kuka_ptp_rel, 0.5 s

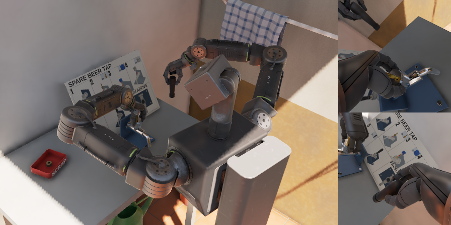R joints -49 121 55 104 108 -49 1, 534 -235 221, 0 0 -100, 79 61 0, 20, tips 13 22 104, 21 56 105, 4 55 105, -9 36 47, -19 35 43. L joints 102 26 -107 97 105 -41 -9, 503 -29 117, 0 2 -100, -26 96 2, 32, tips 12 -16 104, 20 -60 105, 5 -60 105, -9 -34 48, -18 -34 43. Torso joints 694. Base. Camera -521 727 1130, 59 -54 -60, -63 -77 6

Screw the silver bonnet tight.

R: PTP_REL {A1 0.12, A2 -0.03, A3 -0.03, A4 0.20, A5 -0.13, A6 -0.01, A7 0.21}
R: GRIP(5.3)
L: PTP_REL {A1 -4.10, A2 -1.28, A3 5.39, A4 -5.21, A5 5.15, A6 -8.43, A7 -15.61}
L: GRIP(16.8)
L: SET_thumb({thumb_x -1.6, thumb_y 3.8, thumb_z 0.8})
L: SET_index({index_x 0.0, index_y -1.4, index_z 0.3})
L: SET_middle({middle_x 0.5, middle_y -1.5, middle_z 0.8})
